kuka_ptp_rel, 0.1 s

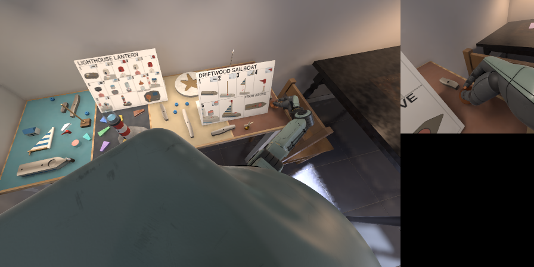R joints -6 36 53 44 -48 4, 809 245 46, 0 73 -69, 100 0 0, 0, tips 19 42 148, 22 68 150, 8 52 84, -13 48 74. Torso joints 667. Base. Head 53 63. Camera 69 51 788, 28 37 -89, 80 -60 0

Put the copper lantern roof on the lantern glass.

PTP_REL {A1 -0.15, A2 -1.25, A3 4.98, A4 -5.57, A5 -1.68, A6 5.97}
SET_middle({middle_x -0.2, middle_y 0.1, middle_z -2.3})
SET_ring({ring_x 0.0, ring_y 1.0, ring_z -1.3})
